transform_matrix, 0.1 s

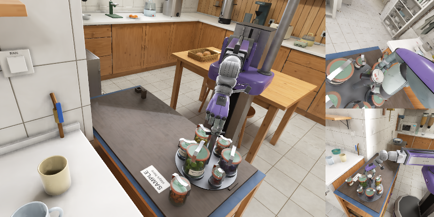R 649 201 206, 0 0 -100, 94 35 0, 33, tips 15 21 122, 24 69 124, 6 69 123, -8 28 64, -17 31 56. Base. Camera 1294 390 674, -69 -48 -54, -63 77 11
matrix: -0.350 0.937 0.000 0.649 0.937 0.350 -0.002 0.201 -0.002 0.000 -1.000 0.206; gripper: 0.033; thumb: 0.015 0.021 0.122; index: 0.024 0.069 0.124; middle: 0.006 0.069 0.123; ring: -0.008 0.028 0.064; little: -0.017 0.031 0.056
base: 0.000 0.000 0.000

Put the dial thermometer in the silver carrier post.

matrix: -0.350 0.937 0.002 0.649 0.937 0.350 -0.001 0.201 -0.001 0.002 -1.000 0.206; gripper: 0.018; thumb: 0.016 0.026 0.121; index: 0.023 0.067 0.123; middle: 0.006 0.068 0.122; ring: -0.008 0.028 0.063; little: -0.016 0.031 0.057
